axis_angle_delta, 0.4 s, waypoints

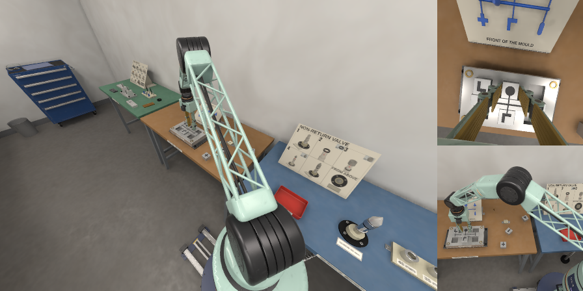R 897 -467 76, 0 0 -100, -100 0 0, 50. Camera 35 149 819, 49 -54 -69, -74 -67 0

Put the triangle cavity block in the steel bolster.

position: 0.0 0.0 0.1; rotation: 0.23 -0.96 -0.15 0.1; gripper: 6.8
